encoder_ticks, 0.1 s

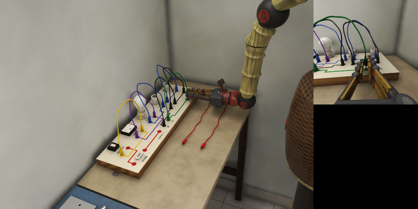R joints 25 45 82 46 157 78 2, 666 -182 71, 99 -5 -12, -5 -100 0, 11. Torso joints 395. Base. Camera 145 1004 878, 43 -71 -55, -88 -46 -9
2334,2563,2985,2576,3838,2935,2075,11,395,0,0,2048

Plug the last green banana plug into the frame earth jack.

2334,2573,2982,2571,3837,2935,2075,0,395,0,0,2048
